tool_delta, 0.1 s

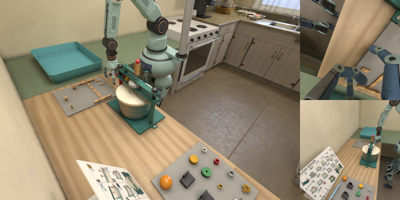R -217 608 946, 2 100 2, -76 3 -65, 85, tips 0 29 102, 53 31 147, -53 31 146. Base. Camera 661, 5 64 76, 100 -7 0

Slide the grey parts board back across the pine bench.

R499500525500500500501t500499499i500500500m500500500 B500500500
